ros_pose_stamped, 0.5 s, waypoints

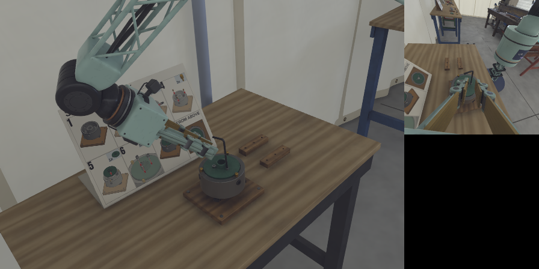R 453 -589 1056, -69 26 -68, 31 95 4, 22. Camera 922 -4 1597, -52 -65 -56, -75 66 -8
pose: {position: {x: 0.4526, y: -0.5886, z: 1.0559}, orientation: {x: -0.136, y: -0.907, z: -0.082, w: 0.390}}
gripper: {position: 0.0220}

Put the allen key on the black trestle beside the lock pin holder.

pose: {position: {x: 0.4257, y: -0.5787, z: 1.0288}, orientation: {x: -0.134, y: -0.908, z: -0.087, w: 0.388}}
gripper: {position: 0.0180}
